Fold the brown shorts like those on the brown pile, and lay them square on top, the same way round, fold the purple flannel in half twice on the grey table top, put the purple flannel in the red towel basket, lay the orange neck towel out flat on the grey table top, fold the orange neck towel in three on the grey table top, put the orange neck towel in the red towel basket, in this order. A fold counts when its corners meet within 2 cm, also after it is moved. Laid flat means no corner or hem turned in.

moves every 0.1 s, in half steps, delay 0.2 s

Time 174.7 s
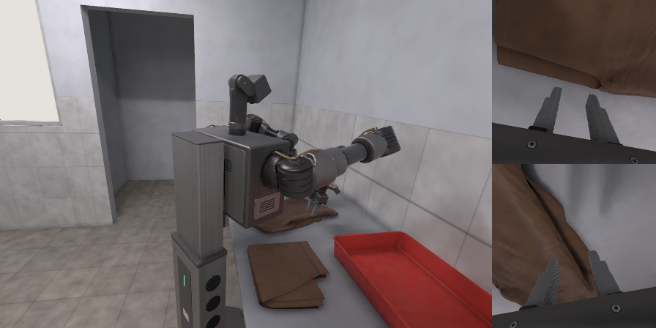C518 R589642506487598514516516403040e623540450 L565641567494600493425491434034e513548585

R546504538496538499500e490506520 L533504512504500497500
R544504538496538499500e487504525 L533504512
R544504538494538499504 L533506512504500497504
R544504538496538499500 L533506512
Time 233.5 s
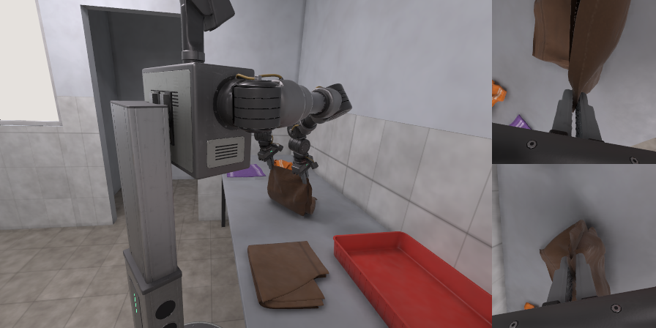C518 R581606516531591527431541441007e574508449 L543604558531591527431541441007e476505563

R471544475 L471546475
R461556469502500498500 L461558469502500498500
R458562466 L456564466
R456562462 L454566462502500498500e494546501
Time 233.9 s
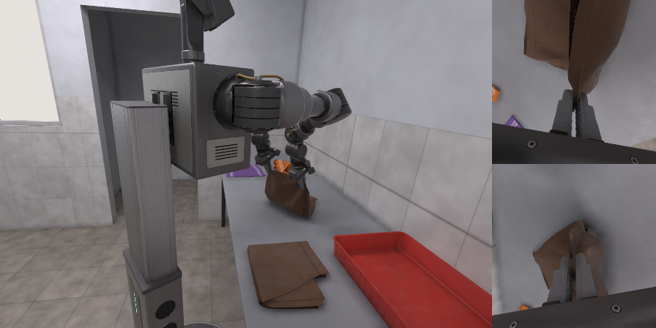C518 R576613512531591527431541441007e574511449 L539610555531591527431541441007e475509563

R456560462502500500500 L454564462e497546496
R456558462e498560490 L456562462502500498500e491554498
R456558464502500498500 L456560462e478568502
R458556466502500498500 L458558464502500498500e476568501
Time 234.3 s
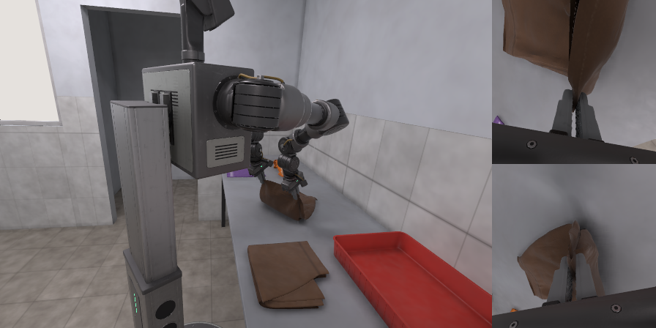C518 R568625505532590528431543441007e574520449 L530623548532590528431543441007e474518564

R459552468 L456554464
R458550466502500498500e494562483 L456554464502500498500
R458550464504500497500e492568479 L456554464503500495500e478562492
R462548463503500495500 L460552463e466568495
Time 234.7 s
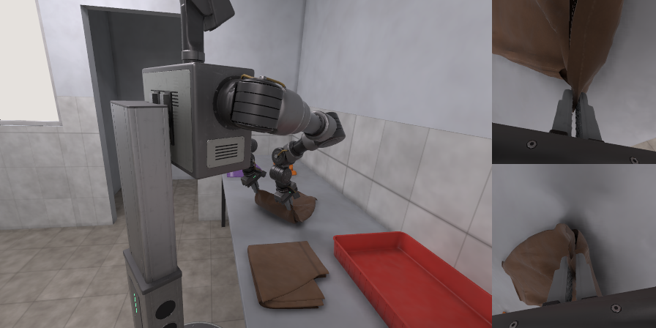C518 R560636499533590529432544441007e572531448 L521634541533590529432544441007e471531563

R463546467503500495500 L460548463503500495500
R463542471503500495500 L461542467503500495500
R464538473504500497500e487550484 L461542469503500495500
R470532473504500497500e491552475 L468536474503500495500e480538490
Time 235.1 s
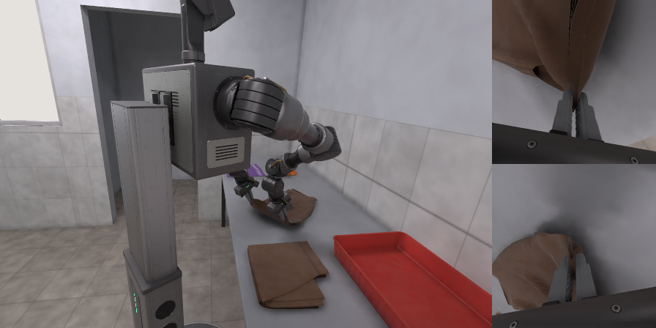C518 R552645492536588530433547442007e570542445 L514644534535588531433547442007e466543562

R474530475504500497500 L472532475e474540491
R477528478505500495500 L475528477504500497500e478534492
R478526480 L475526478503502495500e482530491
R478520484503500495500 L480524484503502495500e488524490
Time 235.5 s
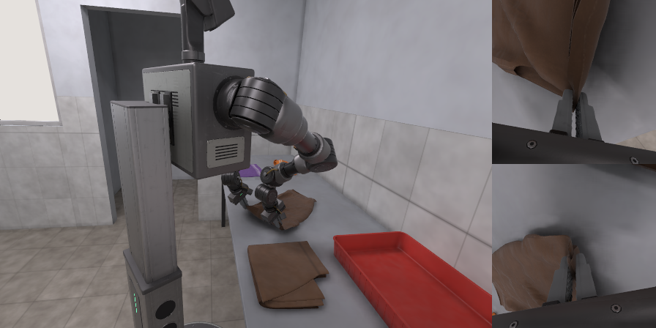C518 R547651487537587532434550443007e568552442 L507651529537587532434549443007e462551560

R484516489 L483518487503500495500e490518492
R490510492502500498500 L490510490
R494506493 L494506493
R499502496502500500500 L499502496
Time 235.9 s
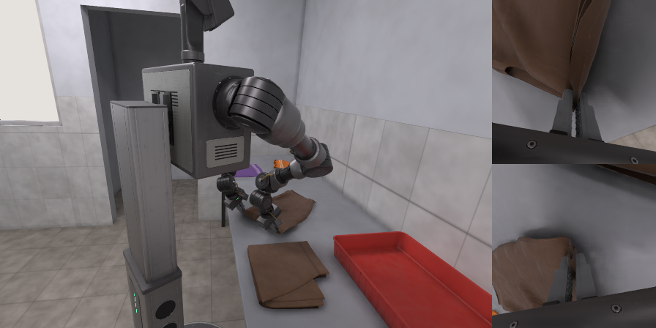C518 R543655485540585534436552444007e564556441 L504656526540585534436553444007e459556558

R500502498
hold
hold
hold
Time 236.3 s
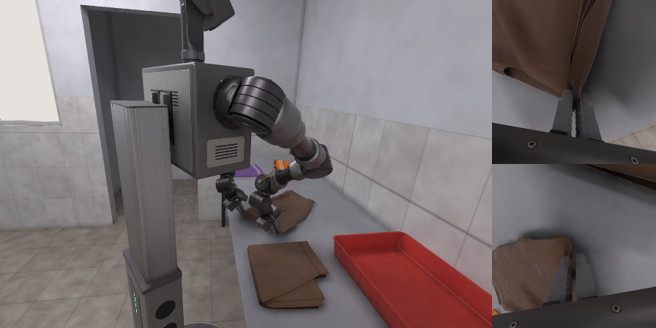C518 R543656484540585535436553445007e564557441 L503656525540585534436553444007e459556558

hold
R502498502500500500503 L502498502500500500503
R505496505500500500513 L505496505500500500513
R507494507 L507494507
R509494506500500500514 L507494507500500500512
R509494506 L507494505
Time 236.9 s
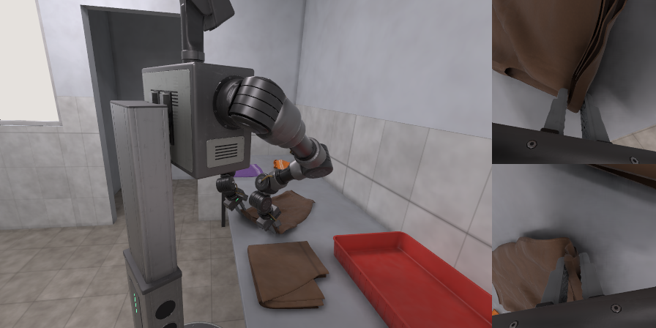C518 R543655484540585535436553445020e564557441 L504656526540585534436553444020e459556558

R507494505 L507494505
R503496504 L505494503
hold
hold
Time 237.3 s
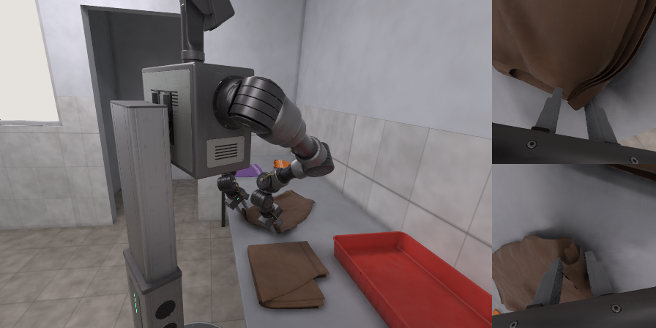C518 R545654486540585535436553445030e565556441 L505654527540585534436553444031e458555558

R500500500
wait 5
R500500500498500502500 L500500500498500502500
R500500500495500505507 L500502500495500505507
R502500500490500512500 L502502502490500512500
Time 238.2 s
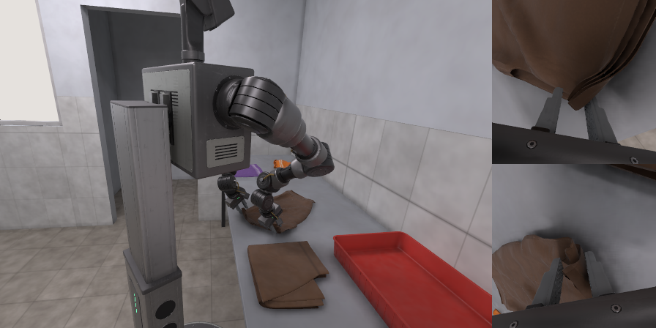C518 R545654486540585535436553444030e565555441 L505654527540585534436553444031e458555559

R502500500485500517514 L500504502485500517513
R504502499480500522500 L500502502480500522500
R502504500477500525500 L500504500479500527500
R502508500475500528500 L500508500477500529500
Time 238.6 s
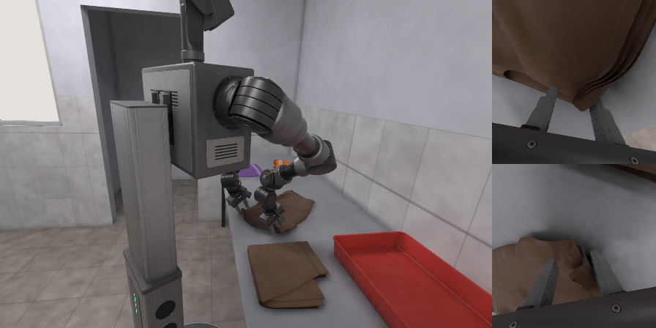C518 R545654486532590528432543441044e567554441 L505655527533590528432543441044e456556559

R500514500477500529500 L500514500477500529500
R500516498477500529500 L498516498477500527500
R497514496479500527500 L495514497478500525500
R493508495485500517500e492496512 L495508495485500517500
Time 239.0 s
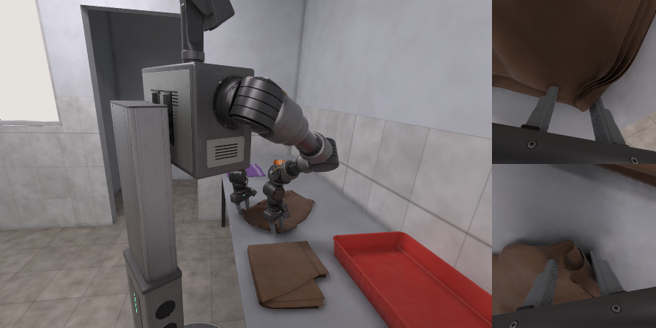C518 R545657486515598513426520436044e569551440 L505657527515598513426520436044e459555559

R488504490 L493504493
R482502483 L485500487498500502500e502498502
R477500476 L478500480
R470500471 L473500477
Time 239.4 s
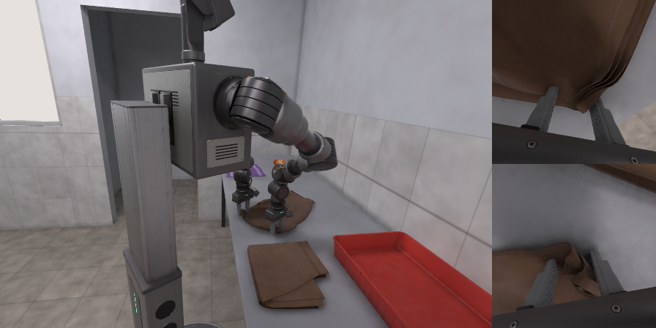C518 R544658484505600505425507435044e568551442 L504658526505600505424507435044e462554557

R465500468 L468500474
R460500465 L463500471
R458500464 L463500469
R458500464 L463500467
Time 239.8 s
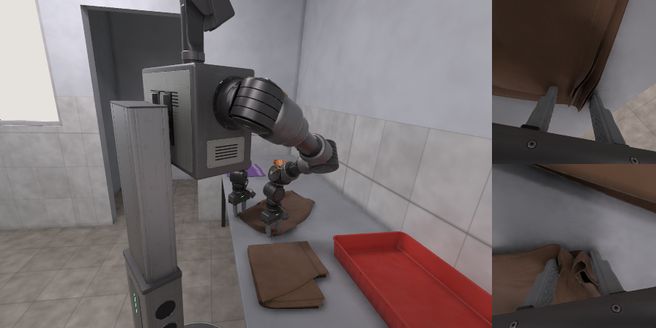C518 R538658479505600505425507435044e569552440 L499658521505600505424507435044e461555558

R460500463 L465500468
R463502467e494508499 L465500470
R465502470 L468500474
R471500479 L473500479
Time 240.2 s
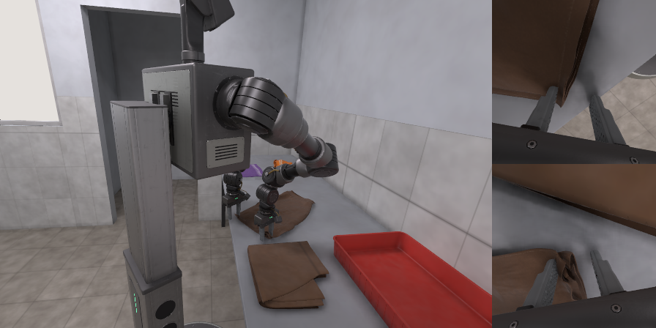C518 R530658472505600505424507435044e569555438 L492658515505600505424507435044e458557557

R476498484 L480498484
R482486491 L487486488
R485470495 L492470491e509484506
R489454498 L495456497e515474511
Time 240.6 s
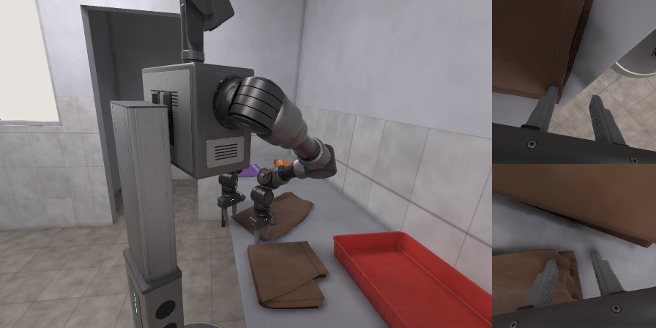C518 R525658468506600505425507435044e567556438 L487658511505600505424507435044e456559557

R494448501 L497448496
R496458501 L498458498
R498472500 L500470500
R500488500
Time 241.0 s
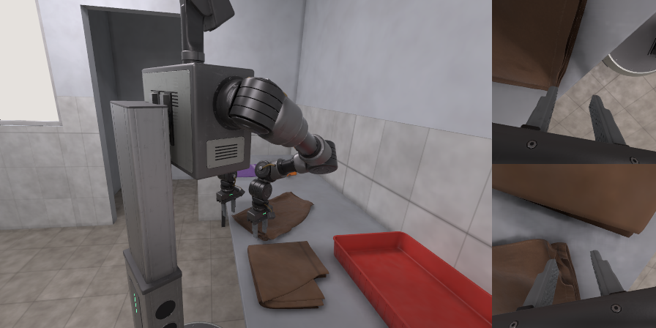C518 R523649468505600505425507435044e568553440 L486649510505600505424507435044e458555559

R500494500
L500500500
R500500500
hold
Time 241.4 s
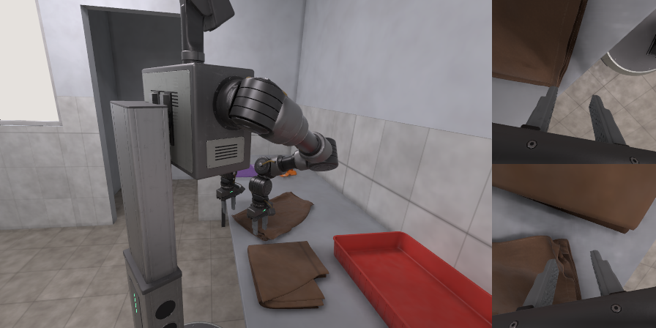C518 R523647468505600505425507435044e569551441 L486647510505600505424507435044e459553560

hold
R504498497500496500500 L502500502
R507496496500492502496 L505498503500500500493
R513494493502484502500 L510498508498500502500
R518492490503476504494 L515498513496500503486
R525490485505468505500 L518498519497500505500
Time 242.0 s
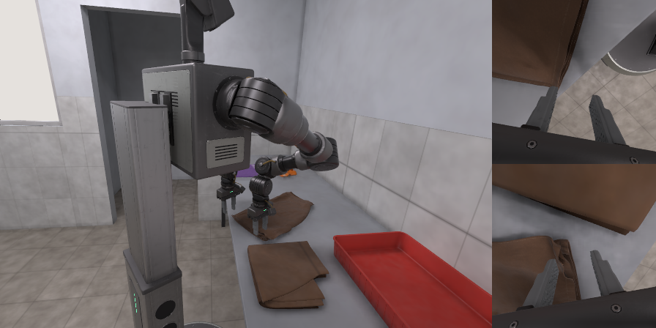C518 R523646467505600505426507433042e570550440 L487647511505600505424507435044e459553560

R529490482505464505495 L518498521497500505493
R529490482505462505500e541474463 L520498518495500505500
R529490482505460505497 L518498517495500505496
R529490482505460505500 L515498513
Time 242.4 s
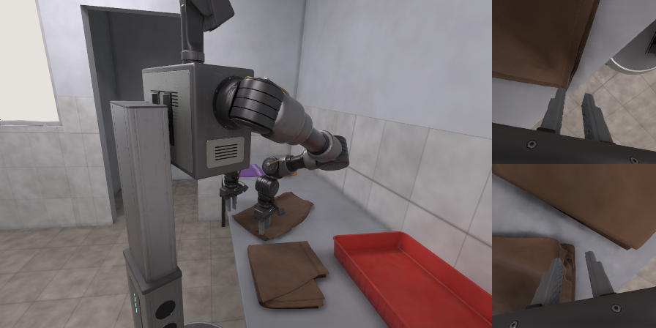C518 R528645465501600508440507420031e576548435 L489647514502600502424503435022e460551561

R531492481507462503500 L513502512498500502500
R531494481507462503500 L513504512498500502500
R531494481509462502493 L511506512496500503494
R531492481509462502500 L510506510496500503500
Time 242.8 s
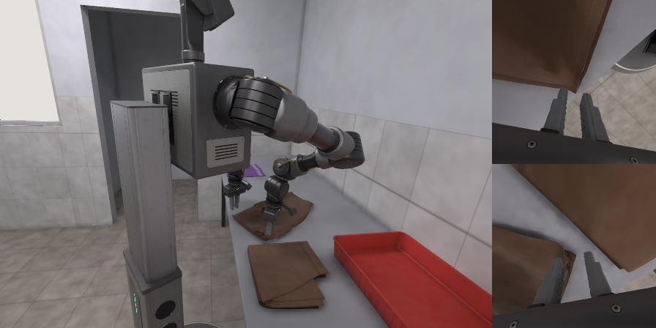C518 R534643462496599511463509408028e584543427 L493647517500600500424500435018e460549561

R531492481509462502500 L510508510
R529494482509460502500 L508510509498500502500
R529496482511460502494e525480454 L506512507498500502500
R529496482511462502500e522482457 L505512505498500502500
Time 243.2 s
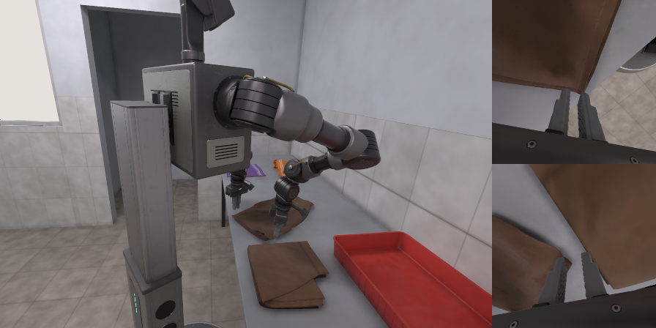C518 R540642458491598515487514402021e590540418 L495648519498600498424497435012e460549561

R529496482511462502500e519490451 L503514504498500502496
R527498482510462500500e516498448 L500514502
R527498484512462498495 L500516500
R527500484513462495500e512500449 L500516500
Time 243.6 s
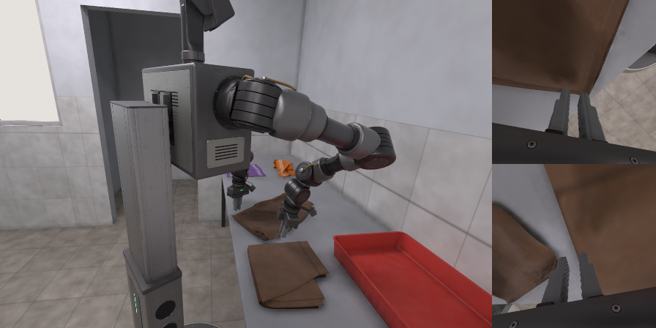C518 R545641455485597518513520403015e594537409 L496650520496600497424495435012e461550560

R527500484513464495500e509508443 L500518500
R525500483514464497500 L500520500
R525500483514464497500 L500522500
R524500487511466496500 L500522500
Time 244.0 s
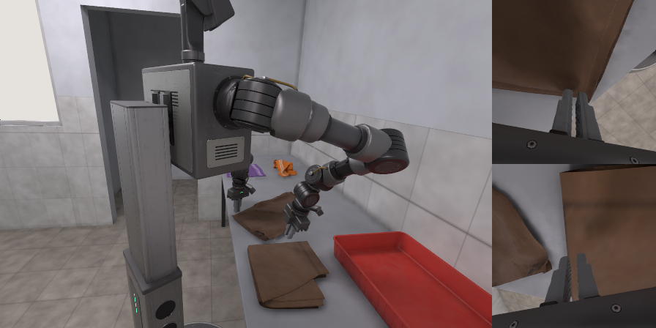C518 R551641452482596522537527411010e597537399 L496654520496600497424495435007e461552559

R520500490509470496503 L500520500
R514500491508478498500 L500514500
R509500494506486499500 L498510500
R503500495 L498504500500500500497
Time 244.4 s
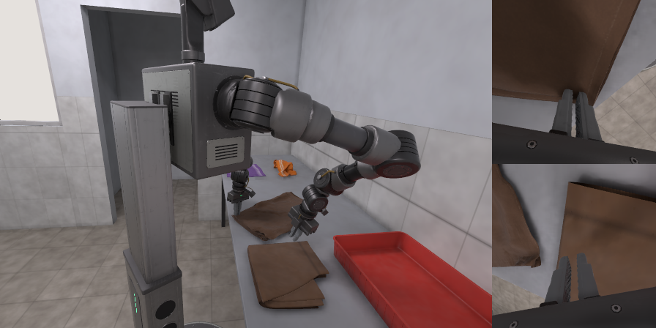C518 R555641449479594525557533424010e598536392 L496658520496600497424495435007e461555558

R500500498500498500503
R500500500500500500503
R500500502500500500503 L498504500500500500508
R500500502500500500495
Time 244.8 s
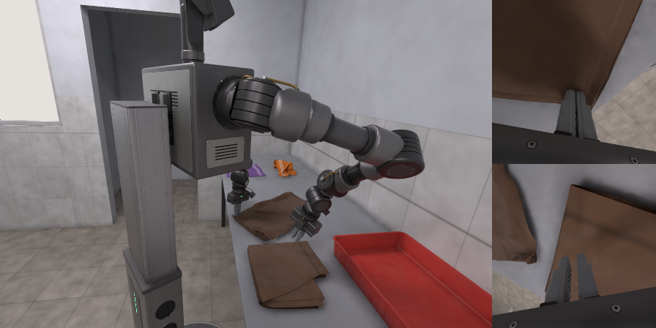C518 R556641448478594526561534429010e599535390 L496659520496600497424495435000e461555558

R500500500
hold
hold
hold
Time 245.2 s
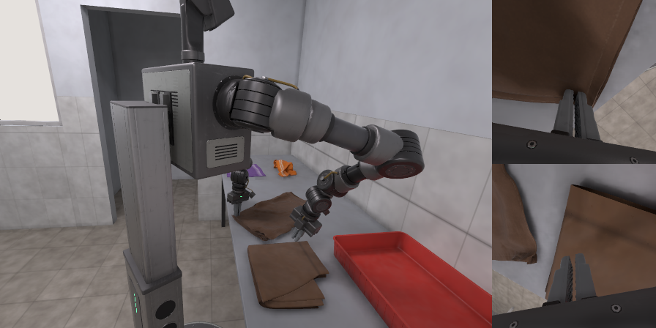C518 R556641448478594526561534429006e599535390 L496659520497600497424495435005e461555558

hold
L498504498500500502507
L495502497500500502513
L493502495
L493504495500500500517
L493504495
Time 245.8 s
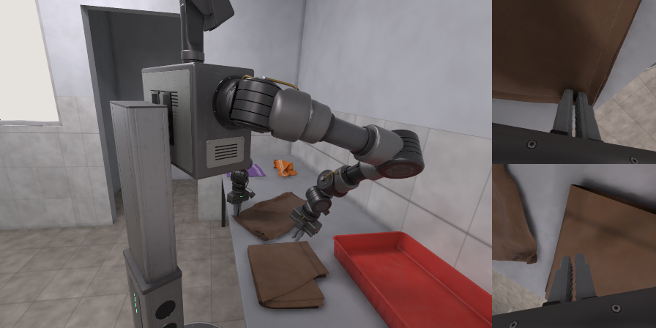C518 R556641448478594526561534429006e599535390 L496659520496600497424495435008e461555557

L493504495500500500507
L491504496
L493504495500498500506
L491502494
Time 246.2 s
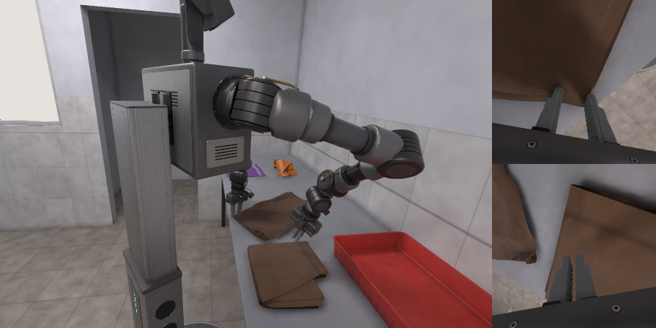C518 R556641448478594526561534429006e599535390 L495658519496600497424495435031e460555558

L491502496498500502507
L491502496
L493504495500500502506
L491504494e504498499
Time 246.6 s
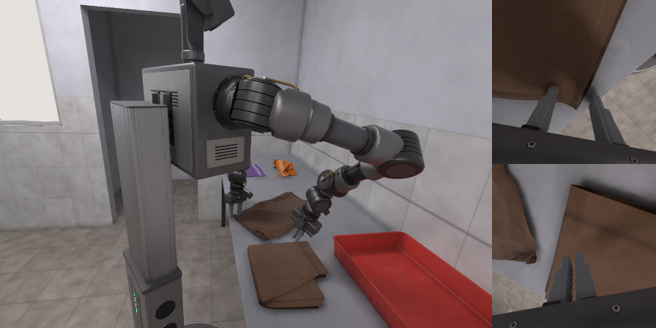C518 R556641448478594526561534429006e599535390 L493658518497600497425495435044e459556558

L493504495500500500500
L493502497
hold
hold
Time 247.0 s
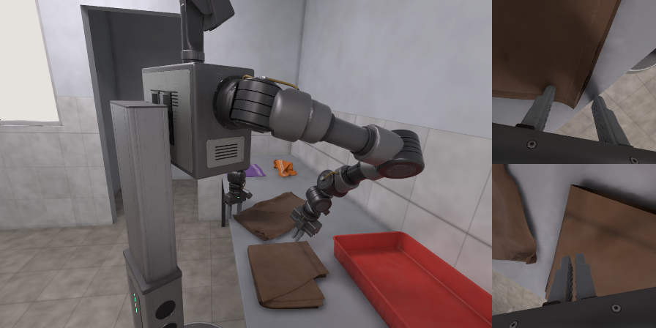C518 R556641448478594526561534429006e599535390 L492658517497600497424496435050e460555558

hold
hold
L498504498
hold
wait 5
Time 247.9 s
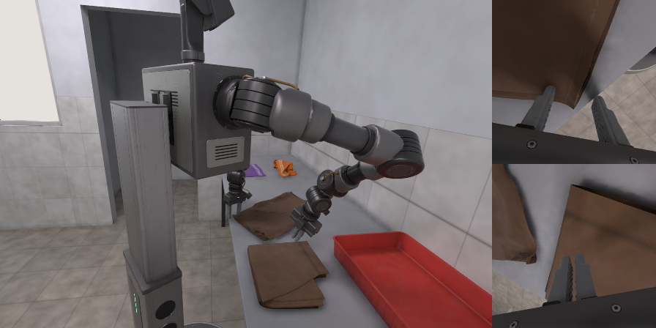C518 R556641448478594526561534429006e599535390 L492658517497600497424496435050e459555558

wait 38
L498496498
L498488498498500500496
L500476498497500496500
L500462498496500493492
L503452495496500491500
L508450488494500489488
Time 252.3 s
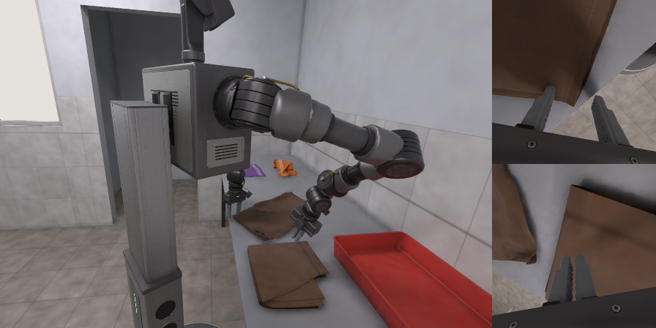C518 R556641448477594526561534429006e599535390 L492656517498600496424496435050e459554559

L525450471489500488500
L542450447487500484494
L559456427485500485500
L565464416485500485500e541504481
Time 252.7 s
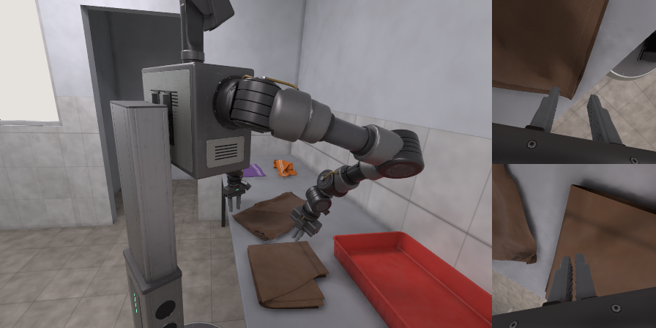C518 R556641448478594526561534429006e599535390 L494647514505600492424498435038e455550563

L568480413485500487500e547512472
L566492415487500486500e546520466
L566502415487500488500
L568506413488500490500
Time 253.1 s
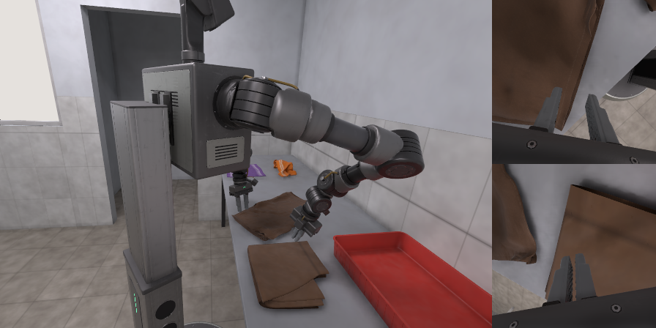C518 R556641448477594526561534429006e599535390 L506640499515597482424500435033e462551559

L567508417488500490500
L562510424488500490494
L547514441490500490500
L534518456492500491500
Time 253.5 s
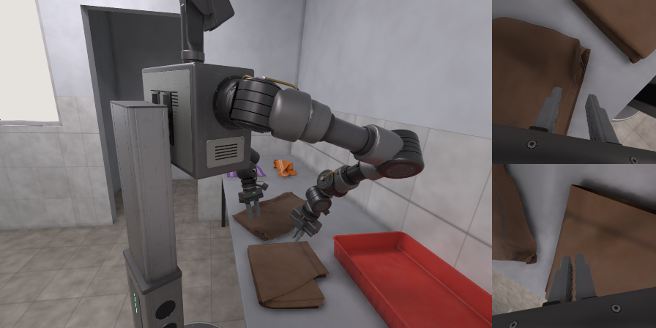C518 R556641448478594526561534429006e599535390 L519641483522594475424500435033e471557550

L521526473
L513530485e507516482
L505526493
L504516497
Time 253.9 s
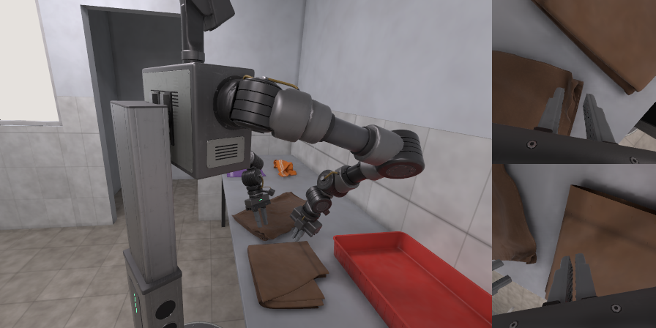C518 R556641448478594526561534429006e599535390 L527644473526592470424500435027e474562544

L500508500
hold
hold
L500500500
